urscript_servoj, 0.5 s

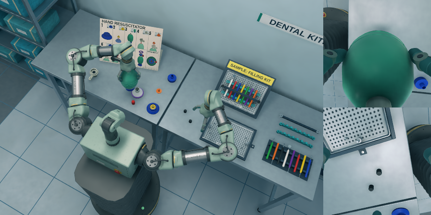R joints 117 63 -98 108 -119 127 49, 428 -359 170, 0 0 -100, -66 75 0, 142, tips 0 -82 147, 71 41 146, -71 41 146. L joints 116 34 -88 99 -112 128 58, 458 154 232, 0 0 -100, 81 59 0, 99, tips 0 58 147, 49 -28 147, -49 -29 147. Torso joints 285. Base. Camera -358 -396 1673, 43 17 -89, 43 -90 4
servoj([2.0415, 1.1061, -1.7045, 1.8783, -2.0749, 2.2179, 0.8526]) # right
rq_move(0) # right
set_thumb([0.000, -0.082, 0.147]) # right
set_index([0.071, 0.041, 0.146]) # right
set_middle([-0.071, 0.041, 0.146]) # right
servoj([2.0167, 0.5882, -1.5314, 1.7308, -1.9589, 2.2423, 1.0204]) # left
rq_move(78) # left
set_thumb([0.000, 0.058, 0.147]) # left
set_index([0.049, -0.028, 0.147]) # left
set_middle([-0.049, -0.029, 0.147]) # left
set_torso([0.285])
set_base([0.000, 0.000, 0.0000])

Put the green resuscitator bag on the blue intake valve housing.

servoj([2.0418, 1.1063, -1.7040, 1.8791, -2.0745, 2.2181, 0.8533]) # right
set_index([0.070, 0.041, 0.147]) # right
set_middle([-0.071, 0.040, 0.147]) # right
servoj([1.8914, 0.2650, -1.3582, 1.6842, -2.0571, 2.2914, 1.9382]) # left
rq_move(104) # left
set_thumb([0.000, 0.029, 0.144]) # left
set_index([0.011, -0.007, 0.138]) # left
set_middle([-0.012, -0.007, 0.138]) # left
